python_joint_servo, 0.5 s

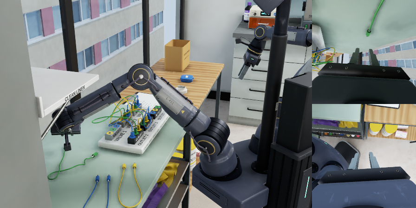R joints -22 -18 -15 113 -11 70 -38, 332 -238 212, 26 26 -93, 71 -71 0, 30. L joints 25 41 -51 69 76 75 66, 519 579 76, 71 -28 -65, 41 91 6, 28. Torso joints 411. Base. Camera -786 1046 788, 75 -53 -40, -58 -82 -1
right.servo_j([-0.385, -0.311, -0.264, 1.964, -0.192, 1.224, -0.667])
right.gripper.move(0.030)
left.servo_j([0.434, 0.707, -0.884, 1.196, 1.321, 1.305, 1.146])
left.gripper.move(0.028)
torso.move(0.411)
base.move(0.000, 0.000, 0.000)

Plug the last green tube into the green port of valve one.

right.servo_j([-0.385, -0.311, -0.263, 1.965, -0.193, 1.224, -0.666])
left.servo_j([0.490, 0.764, -0.841, 1.156, 1.373, 1.313, 1.180])
